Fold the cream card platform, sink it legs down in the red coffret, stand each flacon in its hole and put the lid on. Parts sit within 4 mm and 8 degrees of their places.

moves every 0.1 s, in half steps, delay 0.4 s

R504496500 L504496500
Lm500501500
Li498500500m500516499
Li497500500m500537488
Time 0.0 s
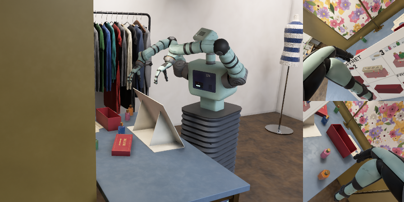C515 R472613795500600500429500429081t513490603i518589604m503590605e541545858 L517591695500600500571500571080t513510603i518411604m503411605e596535671

Li496500500m501547468
Li497500500m502536463
Lm501517472
Li499500500
Lm500502494
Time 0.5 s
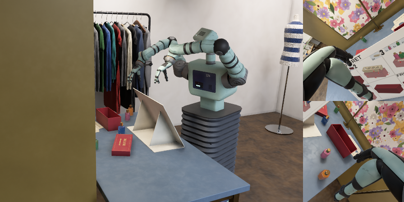C515 R472613795500600500429500429081t513490603i518589604m503590605e541545858 L517591695500600500571500571073t513510603i516411604m503437600e597535671

Lm500500496
Rm500499500
Ri498500500m500484499
Ri496500500m500463488
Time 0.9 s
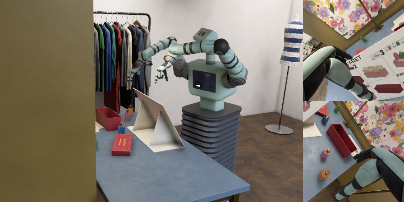C515 R472613795500600500429500429081t513490603i518589604m503590605e541545858 L517591695500600500571500571060t513510603i513411604m505464566e597535671

Ri496500500m501453468
Ri497500500m502464463
Rm501483472
hold
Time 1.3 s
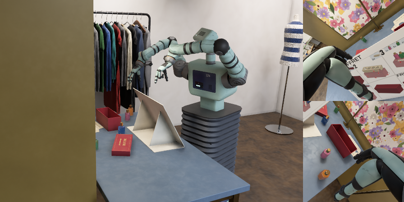C515 R472613795500600500429500429081t513490603i517589604m503580605e541545858 L517591695500600500571500571061t513511603i513411604m505463562e597535671

Rm500498494
Rm500500496
R497500494500496500500t500503501i500498501 L513496489
R485504485500488500500t500510503i500491503m501500498 L527492474
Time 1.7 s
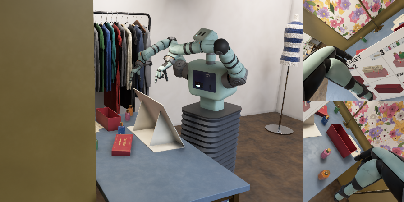C515 R472613795500600500429500429061t513490603i513589604m505537567e541545858 L517591695500600500571500571061t513511603i513411604m505463562e597535671

R478508474500482502500t500501500i500499500 L543488454
R473512469500480502500t500514503i500486503m500500499 L558484435
R471512467500478500500t500501500i500499500m500500501 L569480426
R471510467500478500500t500507501i500493501m500501500 L574480423
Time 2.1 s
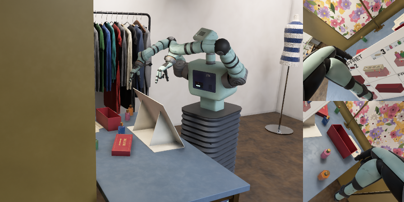C515 R471614794501600500431500428059t513491604i513588604m505537563e539546858 L519590694500600500571500571061t513511603i513411604m505463562e598535670

R471512469500478502500t500514501i500486501m500500498 L574480423
R471512469500478502500t500498498i500501497m500501500 L574480423
R469512469500478502500t500497495i500503494m500500501 L574480423
R469514469500478502500t500494494i500506493 L572480422
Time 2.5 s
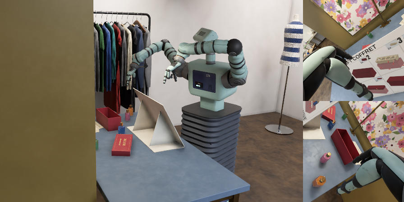C515 R464617787501600500444500417046t513499606i513579607m505536562e528551857 L531587679500600500571500570061t513511603i513411604m505463562e612534661

R469512469500478502500t500500493i500500493 L572480420
R471512469500476500500t500503493i500498494 L574480421
R471512469500478500500t500505493i500496494 L574480421
R471512469500478502500t500506499i500495500m500500499 L574480423
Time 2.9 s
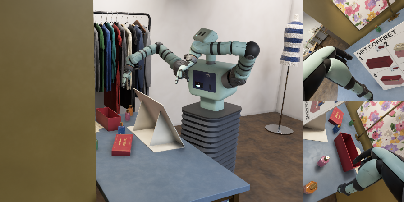C515 R457621780500600500459500409042t513502604i513576603m505537562e516557853 L547583662499600500571500570061t513511603i513411604m505463562e633537653

R471512469500478502500t500513498i501487498m500500497 L569482426
R469512469500478502500t500503496i500497496m500499500 L565482430
R469512469500478502500t500500495m500500501 L552486445
R469512469500478502500t500497496i499503497 L536490463
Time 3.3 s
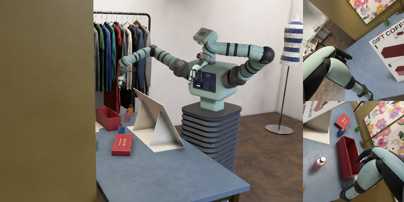C515 R450624773501600500476500403036t513506595i513572595m505537563e505562847 L563579644500600500571500570061t513511603i513411604m505463562e652542651

R469512469500478502500t500502498i500497499 L520492482
R469514469500478502500 L509494495
R469514471500478500500t500505500i500495500
R469512471502478502500t500505500i500496500
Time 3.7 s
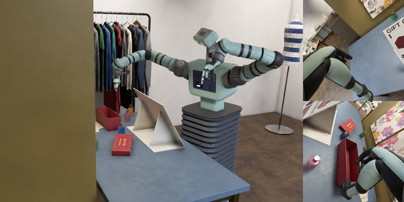C515 R442628766500600500494500400029t513511592i513567592m505536562e495568838 L575577630500600500571500570061t513511603i513411604m505463562e664548652

R469510469502478502500i501495500
R469510467500478502500t501503500i501496500
R469512467500478502500t501507500i500495500e478544419
R469512469500478502500t501503499i501494498m500500499e481548406
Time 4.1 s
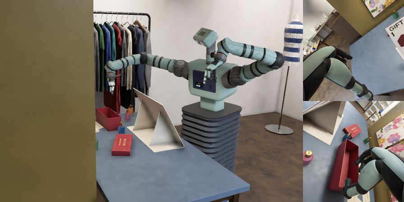C515 R435632759501600500512500401023t513514591i513563592m505537562e487575827 L577576629500600500571500571061t513511603i513411604m505463562e666549652

R472510475500482502500t501509497i502489495m500500497e487540402
R482508480502486502500t500501500i500498500m499500500
R493504489502492502500t500501501m500500501
Rt500499501i499502502
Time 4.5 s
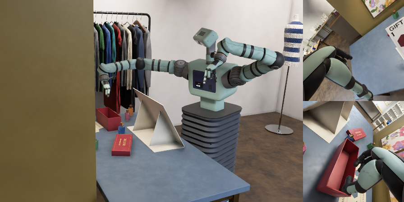C515 R427635752500600500529500404015t514520591i514557592m505537562e481583811 L577576629500600500571500571061t513511603i513411604m505463562e666548652

R504494500t501507497i501493497m500500499
Rt500501500i500501501m500500501
R504496502500500500500m500500501
Rm500500501
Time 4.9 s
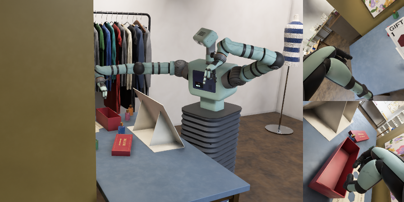C515 R423637748500600500538500407009t514523590i515554591m505537562e480589793 L577576628500600500571500571061t513511603i513411604m505463562e666549652

hold
L504496500
hold
hold
